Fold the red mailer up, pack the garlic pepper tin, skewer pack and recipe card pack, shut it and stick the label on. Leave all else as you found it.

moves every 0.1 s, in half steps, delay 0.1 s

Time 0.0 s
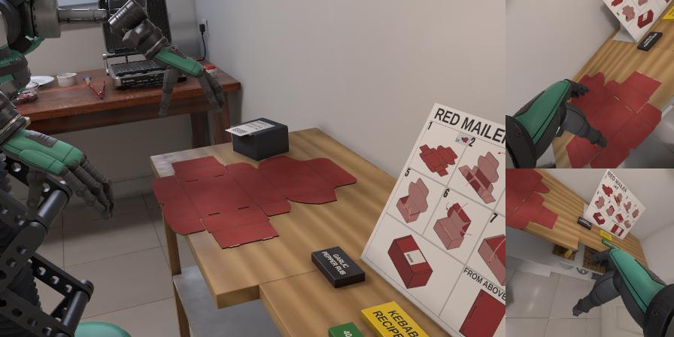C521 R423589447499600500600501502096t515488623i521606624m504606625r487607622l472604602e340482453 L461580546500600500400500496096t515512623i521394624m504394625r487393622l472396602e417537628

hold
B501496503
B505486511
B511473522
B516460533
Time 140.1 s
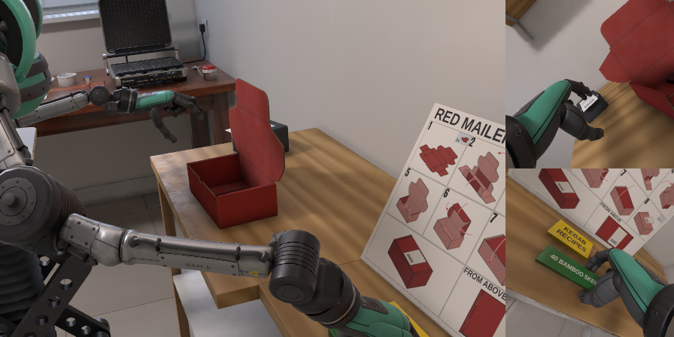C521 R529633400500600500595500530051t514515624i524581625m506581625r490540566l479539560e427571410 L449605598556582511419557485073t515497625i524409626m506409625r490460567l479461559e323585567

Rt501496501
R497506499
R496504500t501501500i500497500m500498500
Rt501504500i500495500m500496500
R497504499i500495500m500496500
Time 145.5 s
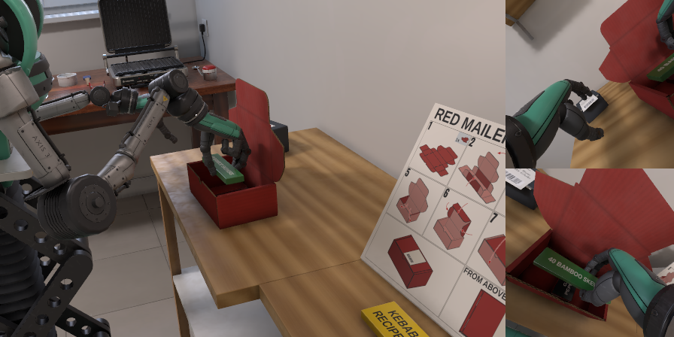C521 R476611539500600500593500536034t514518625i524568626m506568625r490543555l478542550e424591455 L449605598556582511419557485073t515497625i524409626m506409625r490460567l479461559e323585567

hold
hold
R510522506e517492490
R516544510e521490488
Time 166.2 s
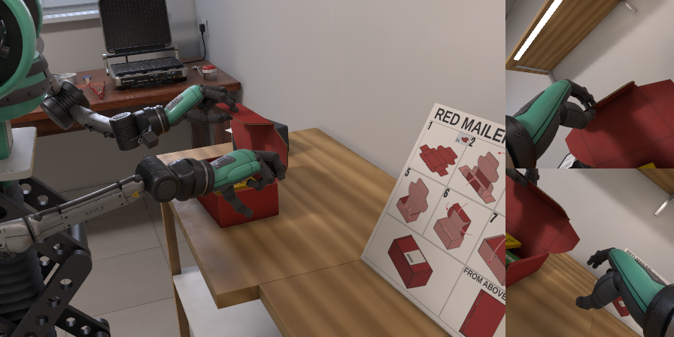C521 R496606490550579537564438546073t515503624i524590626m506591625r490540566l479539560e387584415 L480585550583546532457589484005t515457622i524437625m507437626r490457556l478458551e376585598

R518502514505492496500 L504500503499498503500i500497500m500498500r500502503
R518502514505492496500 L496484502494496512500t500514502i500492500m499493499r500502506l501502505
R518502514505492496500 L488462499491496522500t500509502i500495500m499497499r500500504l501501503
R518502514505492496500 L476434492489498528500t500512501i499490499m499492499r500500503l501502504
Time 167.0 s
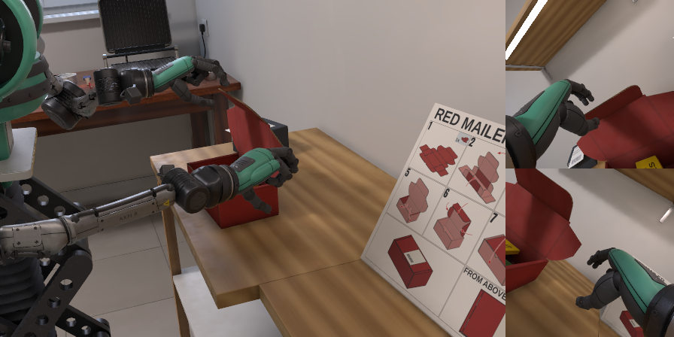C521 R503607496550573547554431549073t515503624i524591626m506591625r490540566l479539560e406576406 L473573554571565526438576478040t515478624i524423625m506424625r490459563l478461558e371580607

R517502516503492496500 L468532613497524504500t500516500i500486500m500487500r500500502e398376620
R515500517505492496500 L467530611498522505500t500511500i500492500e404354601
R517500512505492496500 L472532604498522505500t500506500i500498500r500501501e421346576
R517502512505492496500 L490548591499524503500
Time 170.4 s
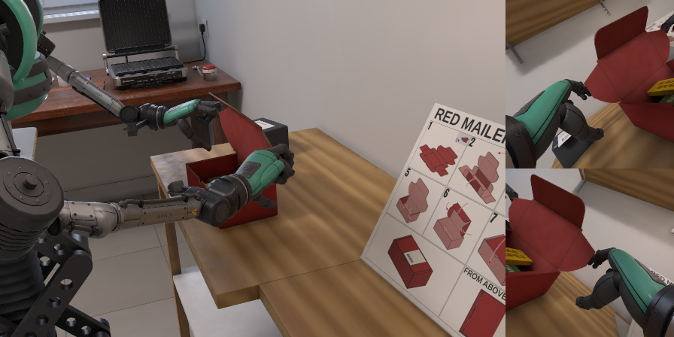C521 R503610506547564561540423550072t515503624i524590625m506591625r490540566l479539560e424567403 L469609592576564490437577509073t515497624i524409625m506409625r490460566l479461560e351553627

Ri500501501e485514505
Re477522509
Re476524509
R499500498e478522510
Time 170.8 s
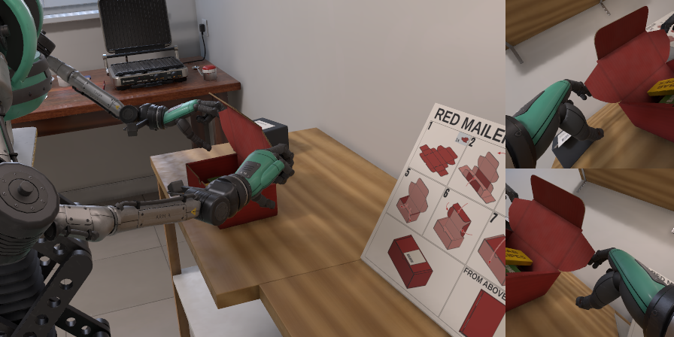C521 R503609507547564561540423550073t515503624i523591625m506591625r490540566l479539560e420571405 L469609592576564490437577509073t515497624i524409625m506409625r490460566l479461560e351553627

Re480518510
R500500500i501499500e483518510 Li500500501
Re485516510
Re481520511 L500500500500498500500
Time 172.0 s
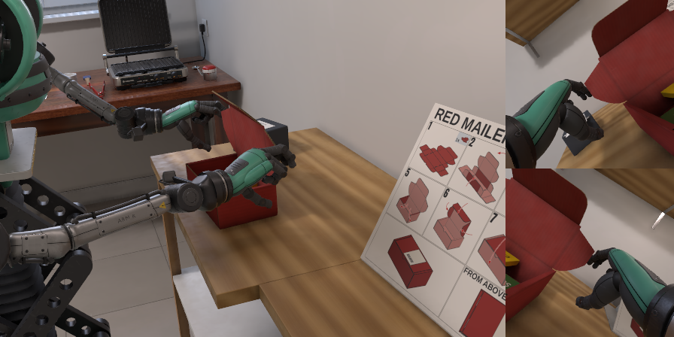C521 R502609507563564544553424537073t515503624i524591625m506591625r490540566l479539560e392591427 L469608591575565512436576489073t515497624i523410625m506409625r490460566l479461560e351561623

R492500506 L499500489
R490500507 L498500486
R476500505498500501500 L485500478501500502500
R463500507495500504500 L476498469501502506500i502499500
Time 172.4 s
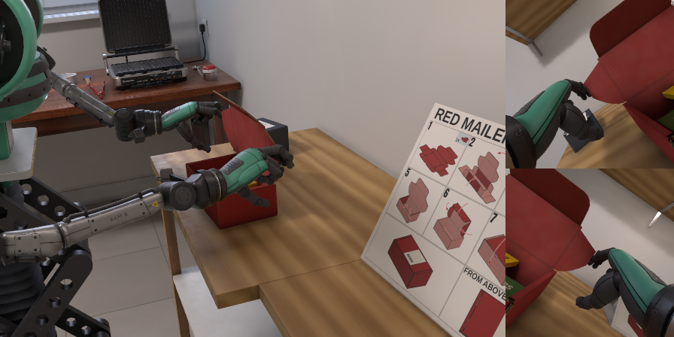C521 R501609508563565543554424536072t515503624i522590625m506591625r490540566l479539560e389591428 L468608590575564514437577487073t515497624i522410625m506409625r490460566l479461560e350562622

R456496510493498508500i503501500 L475496461499502512500
R458492518491498513500i503501500 L479492457499502516500
R461490525486498518500i503501500 L488490457498502523500i504499500
R464488535485498520500i503501500 L495486453497502526500
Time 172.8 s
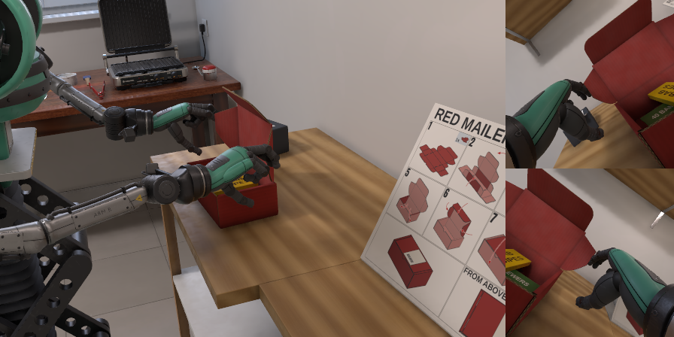C521 R492608509558571540559429539073t515503624i522590625m506591625r490540566l479539560e384591428 L463607582570571513431571486073t515497624i523409625m506409625r490460566l479461560e350561622

R464486546485502520500 L505484446497498526500
R471486550487504519500t500503500i502498500m500497500 L512486446497496521500t500497500i500503500m500503500
R497482521499492516500t500505500i500495500m500495500 L511482486490508511500t500495500i499505500m500505500
R528478484510476511500t500505500m500495500 L507480532485522501500t500495500i499505500m500505500
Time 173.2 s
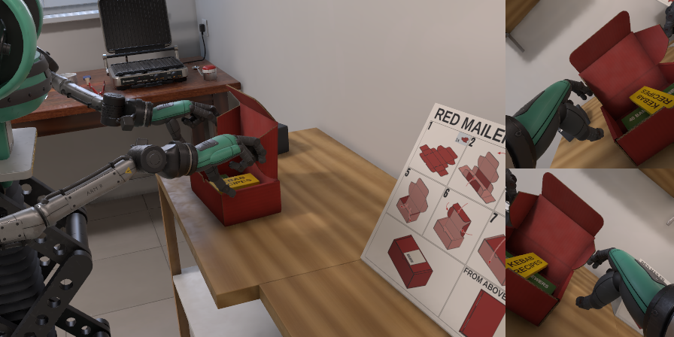C521 R486606517548581532569442544070t515504624i524589625m506589625r490540566l479539560e386593433 L464605572557581511421558483071t515496624i524411625m506410625r490460566l479461560e354565621

R544478463516468510500t500505500i500495500m500495500 L506476559482528495500t500495500i500505500m500505500
R546474462519468511500t500502500i500499500m500499500 L508478558480530496500t500497500i500502500m500501500
R540474481512470516500t500508500i500496500m500496499r500500499l500500499 L514480544480530505500t500486500i500507500m500506500r500499498l500499498
R534474501505470520500t501515499i500493500m500493499r500500497l501500497 L522482527484530512500t501475497i499512499m500512498r500500497l500500497
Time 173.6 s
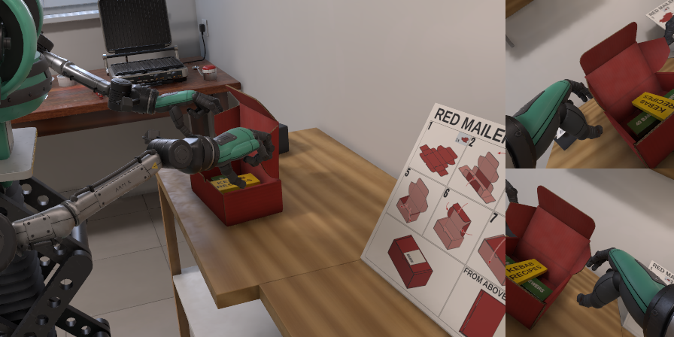C521 R493602511533580549563442551060t515509624i524584625m506585625r490540566l479539560e411578409 L465601582558580489419558492060t515491624i524417625m506415625r490460566l479461560e349547629

R529478510501472521500t501518498i499491499m500491498 L526480517485528514500t501475496i499513499m500514498r500500497l501500497
R528480507500474522500t500496500i500502500m500501501r500500501l500500501 L526480512485528514500t500509500i500495500m500497501r500500502l500500502
R523486502500480518500l500500502 L520484506488522512500r500500502l500500502
R518488500501486511500 L513486505493516508500
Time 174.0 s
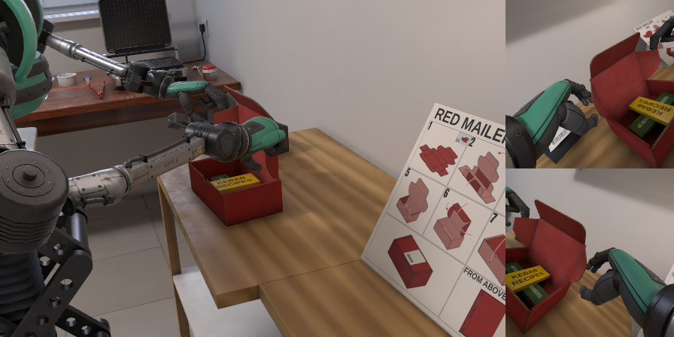C521 R499598513512584554560451563045t516519624i523579625m506579625r490540564l479539558e432559403 L470597585546583469413549502038t516476623i523424625m506423625r490460564l479461558e355540632

R508492503502490508500m500502500e523484507 L509490505495510504500r500500501
R507490505501490506500t500498500 L508490503495510503500
R507494505499490507500 L510494497494510505500
R509494505500490509500 L510492502494510505500
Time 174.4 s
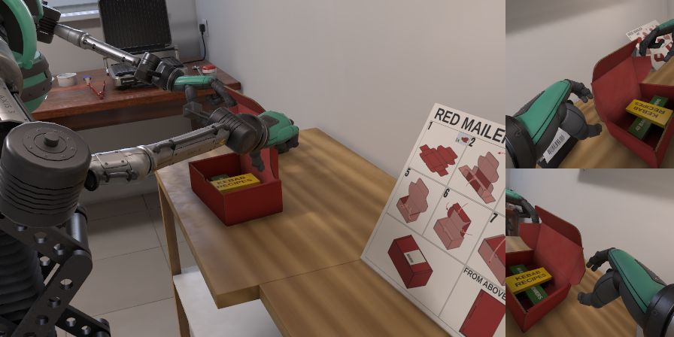C521 R501596513503584554558454567057t515511624i523583625m506583625r490540566l479539559e436557404 L472595585540583462412546508057t515489624i523417625m506417626r490460566l479461559e360534633

R511492504500490509500 L512492506494510505500
R513490505500488509500 L512490507495512507500
R514490506501486511500 L514490511494514510500
R514488506502484513500 L515488513494514510500
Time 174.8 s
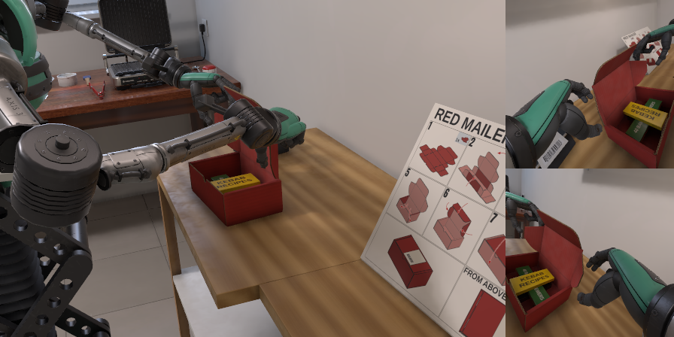C521 R503595514493584554555458572057t515511624i523583625m506583625r490540566l479539559e439560409 L474593586534583456411543513057t515489624i523417625m506417626r490460566l479461559e368525634

R511486513500484513500 L516488501494516510500
R504484522500482513500 L518484487492518511500
R499486521501486511500 L514486487493514508500
L505494493
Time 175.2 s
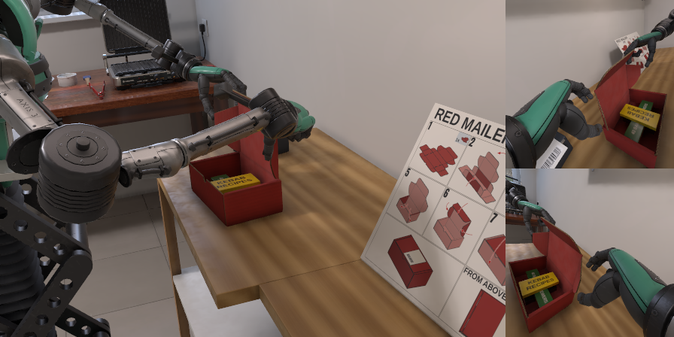C521 R504592517479582553550463578057t515511624i523583625m506583625r490540566l479539559e444562415 L477590585522582447410537521057t515489624i523417625m506417626r490460566l479461559e377517633

hold
hold
R500498500
hold
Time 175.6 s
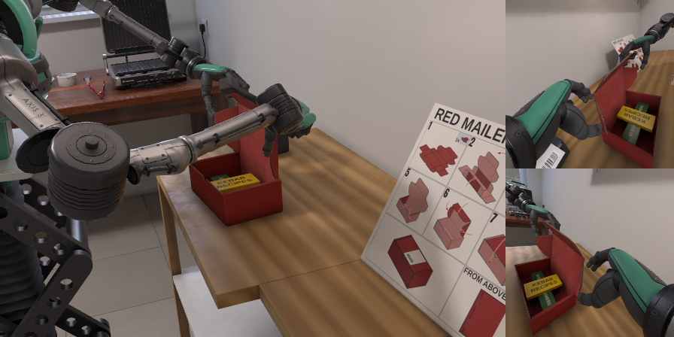C521 R504591518477582553549463579057t515511624i523583625m506583625r490540566l479539559e444562416 L477590585521582447410537522057t515489624i523417625m506417626r490460566l479461559e377517632

R506500504500498500500 L502500504
R518502518500494500500 L502498514500496500500
R520500533500492500500 L504498513500492500500e490508503
R498502543 L506500488e492516502
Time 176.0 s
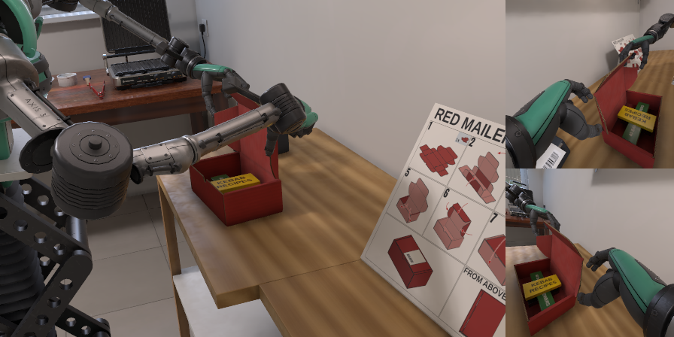C521 R506591520475582552547463580057t515511624i523583625m506583625r490540566l479539559e447563421 L478590586522582447409537520057t515489624i523417625m506417626r490460566l479461559e376518633

R473506542 L504506458
R458510538 L501508442
R453522531 L492522442
R457528525 L488528448
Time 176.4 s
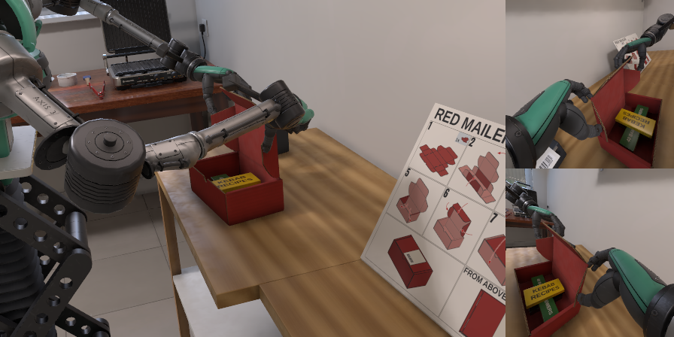C521 R501593528475582551546463581058t515510624i523583625m506583625r490540566l479539559e446564422 L479592578522582447409537518057t515489624i523417625m506417626r490460566l479461559e378522632

R459538515 L483536459
R466548503t501502500 L479546475
R473554495 L479554484
R482560491i501498500 L482558491
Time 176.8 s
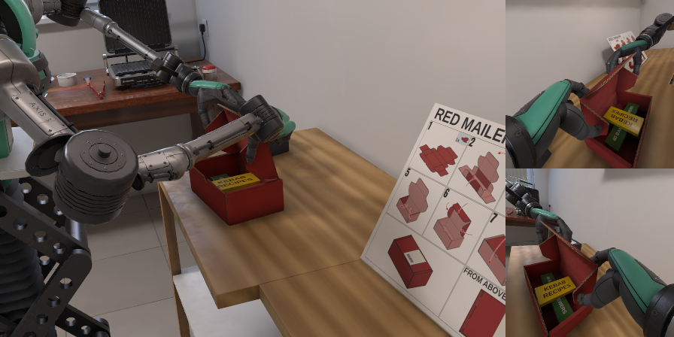C521 R493601530475582551546463581058t515510624i523584625m506583625r490540566l479539559e442567421 L475600571522582448409537519058t515490624i523416625m506417626r490460566l479461559e376531632

R493550486500502500500t501497500i501502500m500504500e488514493 L487554495
R512516470497508499500t501492500i500507500m500508500 L494532501
R525482459492514497500t501491500i500507500 L498512501
R527462469489524496500t500494500 Li500504501
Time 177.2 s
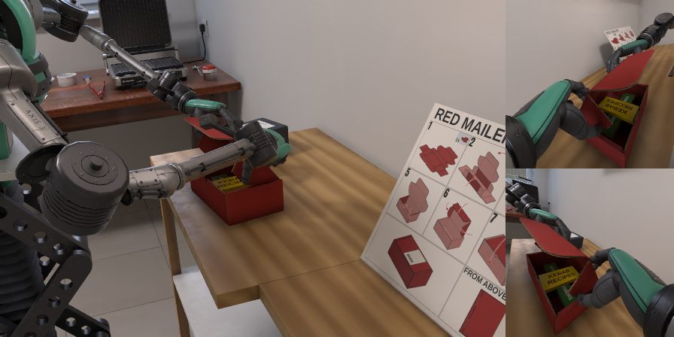C521 R493608526477583551549464580068t515506624i524589626m506588625r490540566l479539559e441567417 L473609571523582447409537518059t515490624i524414625m506417626r490460566l479461559e375537632

R520464486487532495500t500498500i500501500 Lt500499501i500505501
R516462497487534495500
R517462498487534495500 Li500506500
R518464500487536495500 Lt500497500i500501500m500502500
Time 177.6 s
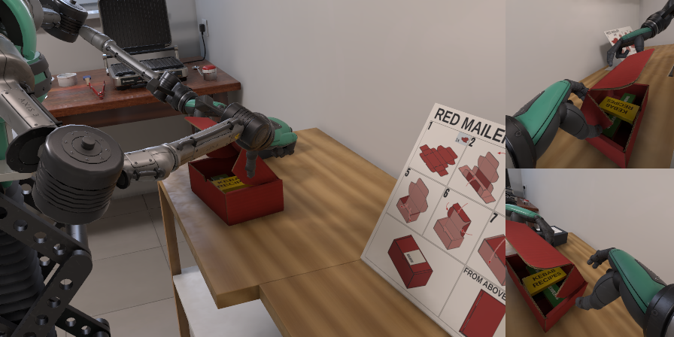C521 R498601523491588547564469571074t515502624i524592625m506591625r490540566l479539559e442559412 L473608571523582447409537518059t515490625i524414626m506417626r490460566l479461559e375537632

R518464500487536495500i500499500 Lt501492499i499503500m500504499r500500499l500500499
R518464500487536495500 Li499502500r500500498l500499498
R510464506483534497500 L499502498i499504500m500503499r500500497
R490460525477528502500 Lt500497500i500503500l501499498
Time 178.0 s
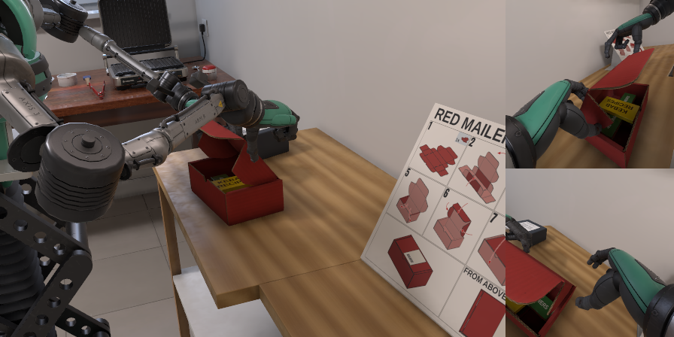C521 R502594522504592538579473555074t515502624i524591625m506591625r490540566l479539559e443562415 L473608570523582447409537518054t515486624i524414626m506419625r490460564l478461558e375537632

R472456542471524505500 Lr500499498l501500498
R460454550469520508500 Lr500499498l500500498
R454458551469518508500 Lt500498500r500500497l500500498
R444470554475514503500 Lt500500499i500502500m500501500r500500497l500499498
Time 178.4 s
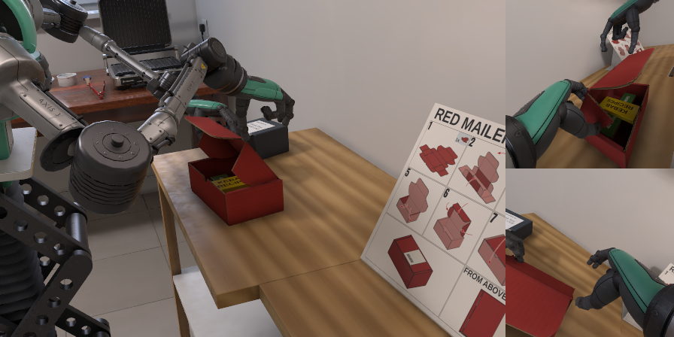C521 R497585530506598519588486545074t515502624i524591625m506591625r490540566l479539559e452564432 L473608570523582447409537518054t515485624i524414626m506420625r490459562l479460556e375537632

R433486559482510495500 Lt500501500i500501500r500499498
R421500562492506488500e510512571 Lt500502500m501500500r500499500l501500500
R412508567499502485500e500516564 Li500501500r500500502l500501502
R408514566501500484500e493520568 Lt500501500i500501500m500499500
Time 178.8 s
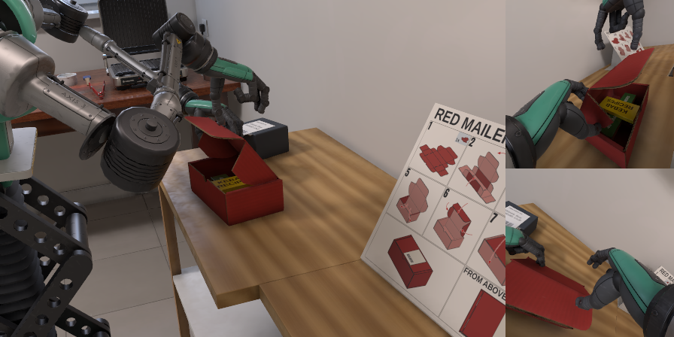C521 R482583542512599509590486541074t515502624i524591625m506591625r490540566l479539559e455566448 L473609571523582447409537518056t515487624i524413625m506419625r490459560l479459554e375537632

R418514559501500484500e489520565 Lt500501500r500500502l500501502
R453508536t500501500 Li500501500r500500502
R484502512 Lt501501500m500501500l501500502
Lt501500500i500502500
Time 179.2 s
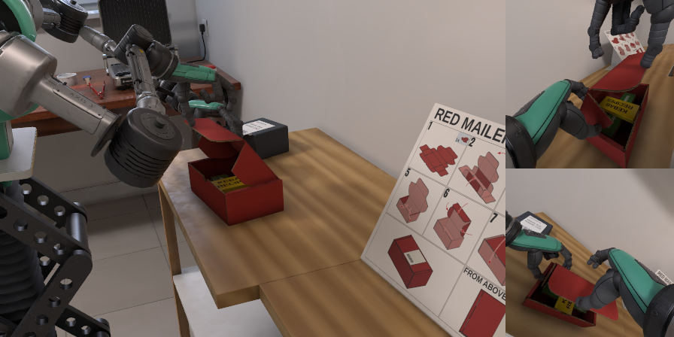C521 R469584552521597509589477540073t515503624i524591625m506591625r490540566l479539559e453569456 L473609571523582447409537518058t514488624i524412625m506418625r490459563l479461557e375537632

Lt502498500i500503500m500502500l501500500
Rt499500500 Li500504500r500500499l500500499
Li500503500m500502500r500500498l500500498
R502502499 Lm500501500
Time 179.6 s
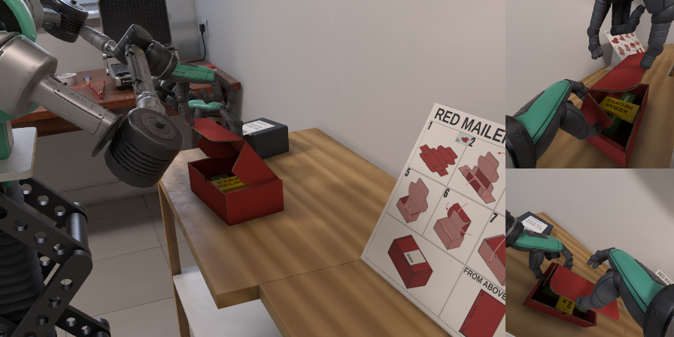C521 R469584551520597509589478541073t515503624i524591625m506591625r490540566l479539559e453569456 L473609570523582447409537518057t515488624i524413625m506419625r490459562l479461557e375537632

Lt501499500i499502500
R502500499 Lr500500501l500500501
Lt501500500i500501500
Lr500500502l500500502
hold
R507490501501498497500
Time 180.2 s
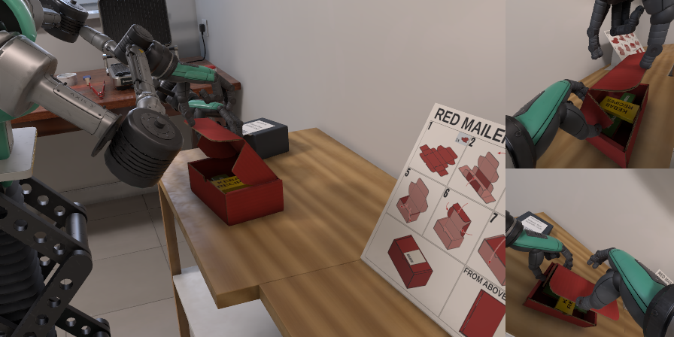C521 R469584551520598509589478541073t515503624i524591625m506591625r490540566l479539559e453569456 L473609570523582447409537518057t515488624i524413625m506419625r490459563l479461558e375537632

R515476504504496494500 Lr500500501
R515490504504496494500 Lm500501500
R507520501 Lm500501500l500500501
R496544495 Lt500499500i500503500
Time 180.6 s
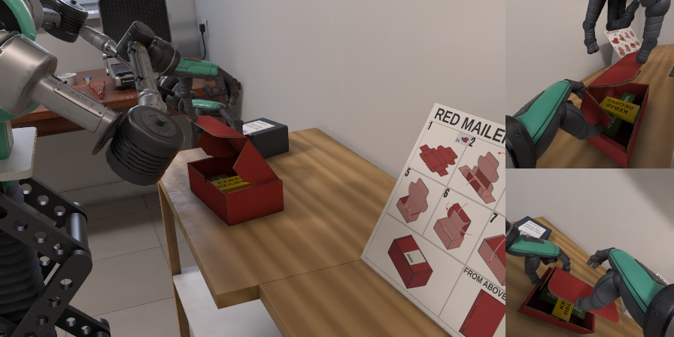C521 R471583552523597512587475542077t515499624i524591625m506591625r490540566l479539559e454568455 L473608570523582447409537518058t515488624i524412625m506418625r490459564l479460558e375537632

R487550491t499505501 Lt500498500i500504500m500502500l501500500
R480552490t499506501 Lr500500499l501500499
R477550489e489512481
R485540492 L508506521500498500500t501499500i499500500m500500499
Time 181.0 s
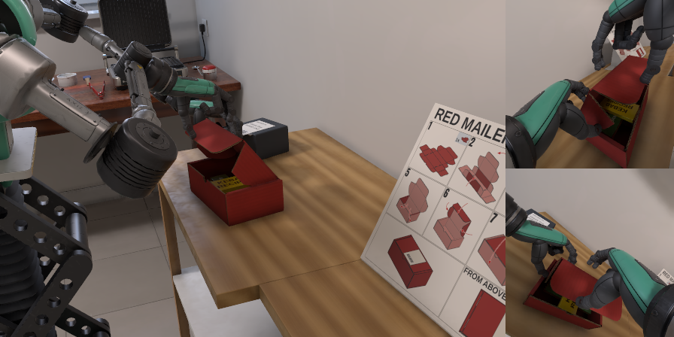C521 R468593550523597511587475542071t515505625i524591625m506591625r490540566l479539559e451572452 L473609570523582447409537518056t514488624i524415625m506420625r490459564l479461558e375537632

R493526495 L519516549500496500500t501500500i500497500m500498500r500500501l499500501
R499516498t499500500 L534536552500496500500t500501500i500496500m500497500r500500501
R500512500 L543558535t500508500i500493500m500491500l500500501
R502512499t499499500 L529568510500498500500t500509500m500491500r500500501
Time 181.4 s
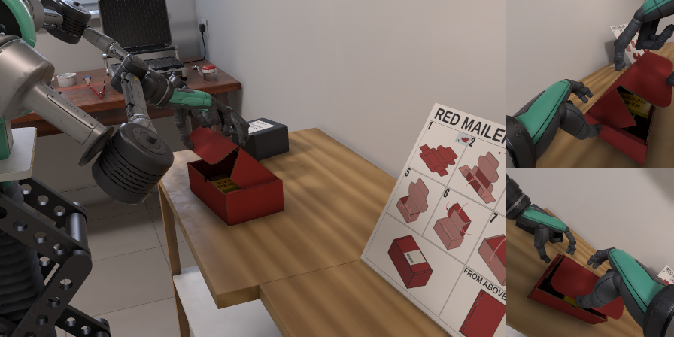C521 R467597550523597512587474542071t515505625i524591625m506591625r490540566l479539559e450573450 L478616579524582448409537517061t515490624i524411625m506416625r490459564l478461559e380540630

R502514499499500498500i500499500m500499500 L505564496i500498500r500500501l501500501
R502520499503500492500t500502500m500498500 L489542492i500501500
R503526501506500486500t500507500i499496500m500496500r500500498l500500499 L491518495r500500501
R504524500509500478500t500513500i499494501m500494500r500500497l500500497
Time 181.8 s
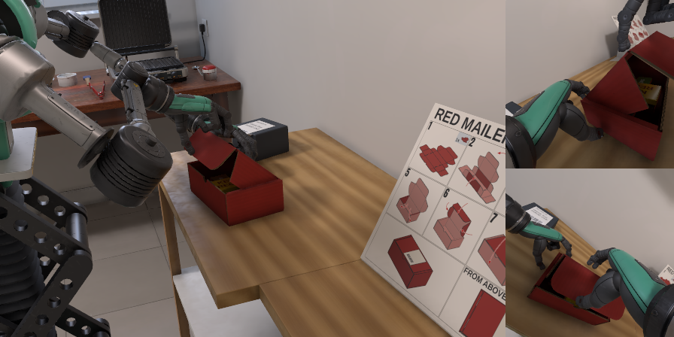C521 R467601550527595513586470542069t515505625i524589625m506589625r490540565l479539559e448574449 L478625578524582448408537516073t515497624i524409625m506410625r491459565l479461559e381547628

R507514501511500472500t500516499i499492500m500492499l501500497
R512506506513500472500t500514499i500493500m500493499r500500497
R520504508514500473500t500507499i500496499r500500497l501501498
R518504509510500480500t500508499i500494499m500494499l500500498 Li500501500
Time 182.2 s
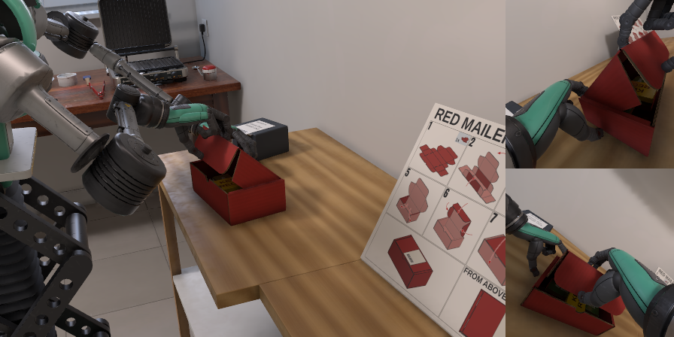C521 R470602551544587521579451538052t516515624i523582626m506582625r491540561l479540556e446576447 L479625578524582448408537516073t515497624i523408625m506410625r491459566l479461559e381547628

Rt500505499m500495500r499501498l500500498
Rt500505499i500496500l500500499
Rt500506499 Li501502500
Rm500497500r500501501l500500501 L500500500i501502501
R507508501t500507500e504494500
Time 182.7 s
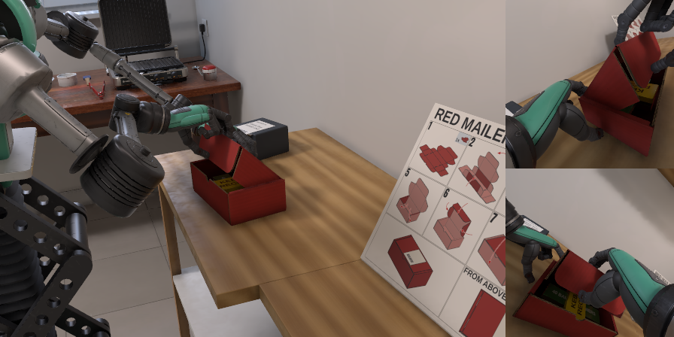C521 R471602552548585523576447537049t515516624i523580625m506580625r490541560l479540554e446576447 L479625578524582448408537516073t515497624i524409625m506410625r491459566l479461559e381547628

R512518503i500497500 Li500502501
R510526502t500506500
R496532497t500504500m500497500 Li500503500
R491530495495500509500
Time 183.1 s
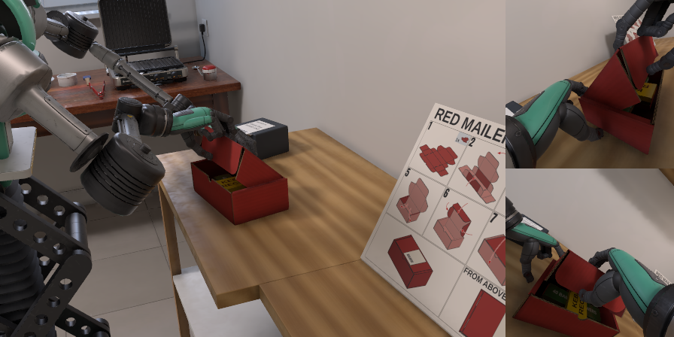C521 R472605552548584523576446537047t514517624i523579625m506579625r490541560l479540555e446576447 L479625578524582448408537516073t515497624i523408626m506410625r491459566l479461559e381547628

R494522496491500522500t502505499
R491514495486500531500 Li502503500
R483518493484500532500 Li502503500
R480520492484500532500e506496508 Li502503500
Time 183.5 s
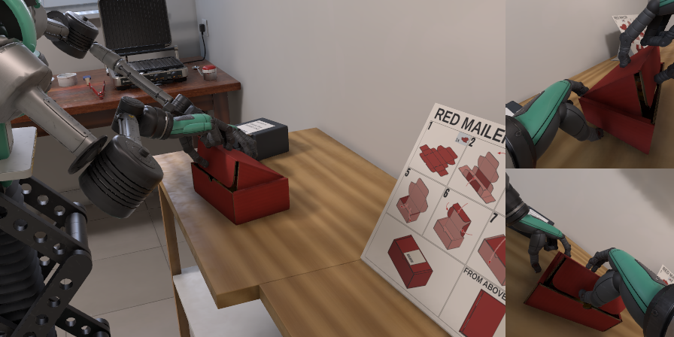C521 R469609550536592517583460540045t516518624i523578625m507579625r490542561l479540555e446576447 L479625578524582448408537515073t515497624i523409625m506410625r491459566l479461559e381547628

R480522492485500534500t500502500i500498500e507496510 Li501503500
R486520494483500535500
R488522494483500535500t499502500i500496500m500493500 Li499499500
R493516499488500526500t499504500i500496500m500493500 Li499498500
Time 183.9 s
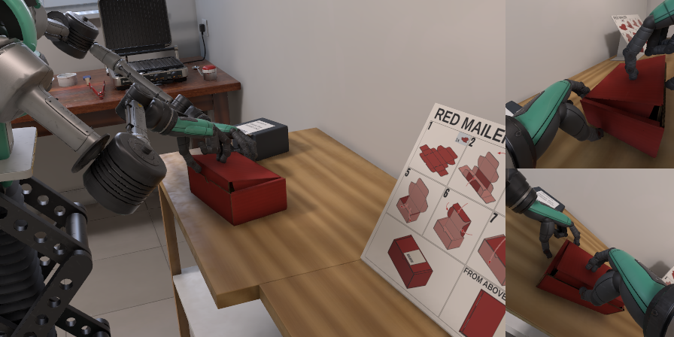C521 R465613548514599506589485543041t516522624i523577625m506579625r490542561l479540555e447576450 L478625578524582448408537516071t515497624i525412625m506410625r491459566l479461559e381547628

Rt499496501i500499500m500497501r500499505l500499504 Li499497500
hold
Rr500498503 Li500499500
Rm500502500r500500502
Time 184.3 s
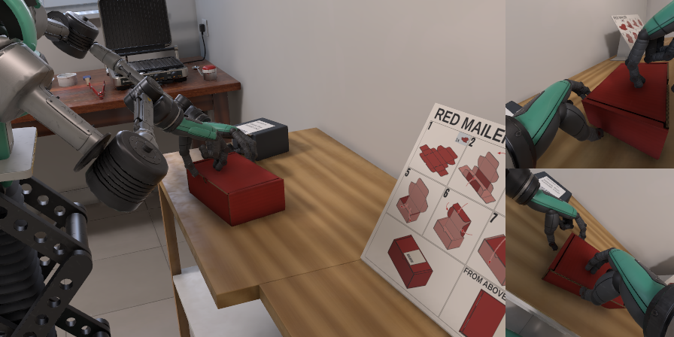C521 R464615548506600502590494543040t515519624i523575625m506574625r490541565l478539559e447576451 L478625578524582448408537516073t515497624i524409625m506410625r491459566l479461559e381547628

Rr500500501
hold
R500500500
Rm500502501
R502500499
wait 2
R500474500m499502501 L503478530502498499500t500494500i500505500m500505500
R500450500 L507458556503494496500t500488500i500511500m500511500
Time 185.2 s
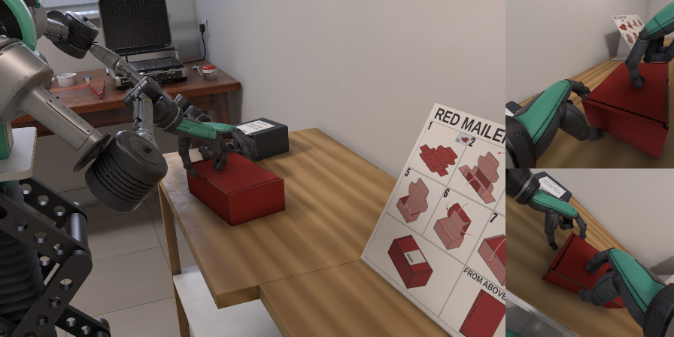C521 R464615548506600502590494543042t515518625i523575625m506576625r490540566l478539559e447575451 L478625578524582448408537516072t515497624i524409625m506410625r491459566l479461559e381546628

R501456502m499500500 L505464548t500487500i500512500m500512500e478482510
Rm501499499 Lt500488500i500512500m500512500e483510502
L500498500t500494500i500507500e483524497
Lt500493499m500503499r500500499l500500499e482526495
